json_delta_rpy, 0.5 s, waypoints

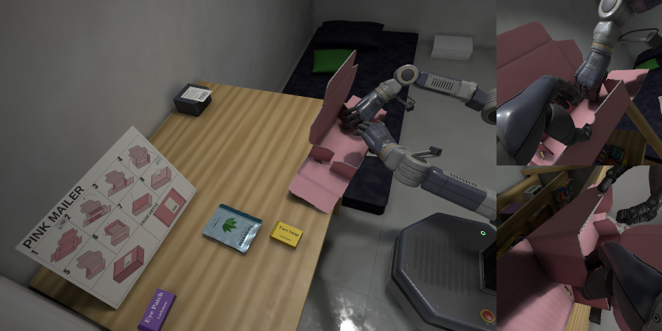R 558 -134 811, 72 -7 -69, 10 99 0, 0, tips 21 42 123, 20 54 126, 5 48 124, -11 45 119, -27 47 109. L 473 -14 859, 35 -47 -81, -48 65 -59, 47, tips 13 -15 124, 21 -77 125, 4 -78 125, -12 -78 121, -28 -80 109. Base. Camera 474 750 1613, 34 -56 -76, -91 -38 -14

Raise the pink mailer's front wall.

{"right": {"position": {"x": 5.0, "y": 1.2, "z": -3.9}, "rotation": {"roll": 0.8, "pitch": -2.3, "yaw": 0.0}, "thumb": {"thumb_x": -0.4, "thumb_y": 32.4, "thumb_z": -18.5}, "index": {"index_x": -1.5, "index_y": -24.7, "index_z": -11.8}, "middle": {"middle_x": 0.0, "middle_y": -7.0, "middle_z": -4.0}, "ring": {"ring_x": 0.0, "ring_y": -0.2, "ring_z": -0.1}, "little": {"little_x": -0.2, "little_y": 0.4, "little_z": 0.0}}, "left": {"position": {"x": 3.5, "y": -1.3, "z": -1.3}, "rotation": {"roll": 0.2, "pitch": 0.3, "yaw": -0.1}, "grip": 0.48, "thumb": {"thumb_x": 1.8, "thumb_y": -1.3, "thumb_z": -0.3}, "index": {"index_x": 0.0, "index_y": 0.3, "index_z": 0.0}, "ring": {"ring_x": 0.0, "ring_y": -0.1, "ring_z": 0.0}, "little": {"little_x": 0.0, "little_y": -0.2, "little_z": 0.0}}, "base": {"forward": 0.2, "left": -0.2, "turn_left": 0.0}}
